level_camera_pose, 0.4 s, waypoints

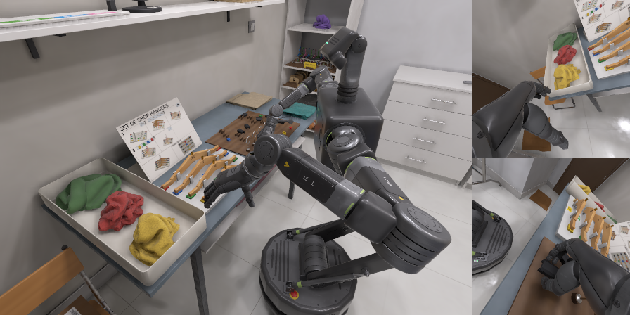R 169 783 1208, 0 100 0, -58 0 -82, 35, tips 15 22 124, 24 72 126, 6 72 125, -10 41 65, -21 39 59. L -16 511 525, 0 100 0, 99 0 -17, 96, tips 15 12 123, 21 -106 124, 4 -106 125, -13 -107 122, -28 -104 102. Base. Camera 806, 0 57 82, 100 0 0
R542696552500600500442500418035t500500500i500500500m500500500r500500500l500500500 L496628381500600500599500483096t500500500i500500500m500500500r500500500l500500500 B500500500

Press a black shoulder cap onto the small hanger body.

R542695552500600500443500418009t500507501i500491500m500491500l500500499
